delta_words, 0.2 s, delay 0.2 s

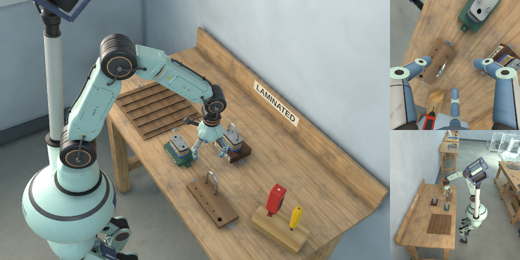R 107 1149 1024, 0 100 1, 78 0 62, 88, tips 0 -58 147, 42 25 146, -43 25 147. Base. Camera 1317, 4 71 70, 100 -5 0

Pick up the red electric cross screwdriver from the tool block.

R right 69 up 30 near 64 ccw 4 tipright 1 close 16t500514500i496497500m505497500 B500500500
